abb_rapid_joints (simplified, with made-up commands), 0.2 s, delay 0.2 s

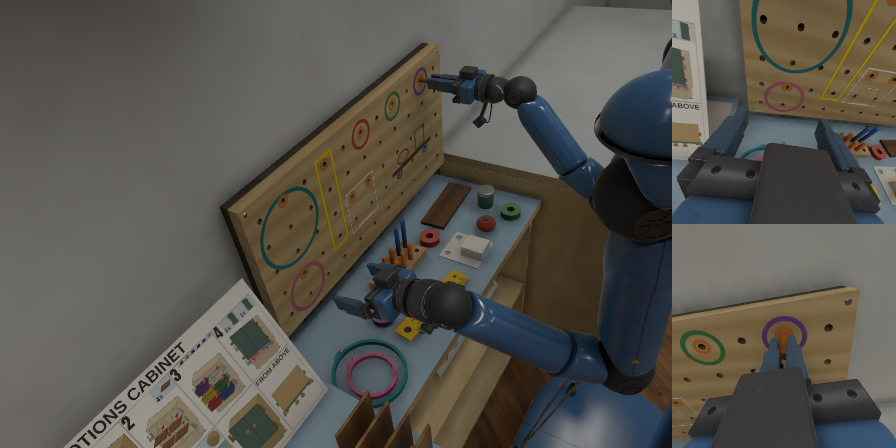R joints 11 8 127 14 -47 -11, 633 -283 415, 100 -1 -1, -1 -100 2, 11. L joints 27 -12 136 35 -63 -30, 505 304 277, 93 -10 -34, -10 -99 0, 94. Torso joints 664. Base. Camera 37 819 1016, 53 -56 -64, -80 -57 -17
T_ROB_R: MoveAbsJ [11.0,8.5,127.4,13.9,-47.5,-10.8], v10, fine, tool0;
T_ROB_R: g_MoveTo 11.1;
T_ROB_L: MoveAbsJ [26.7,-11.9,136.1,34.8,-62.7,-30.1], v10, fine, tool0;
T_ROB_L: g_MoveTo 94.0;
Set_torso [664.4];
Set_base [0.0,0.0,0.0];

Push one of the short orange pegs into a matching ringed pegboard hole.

T_ROB_R: MoveAbsJ [10.0,11.3,122.7,12.4,-45.1,-10.1], v100, fine, tool0;
T_ROB_R: g_MoveTo 0.0;
T_ROB_L: MoveAbsJ [26.2,-11.4,135.4,34.3,-62.5,-29.8], v20, fine, tool0;
Set_base [-0.1,0.0,0.0];
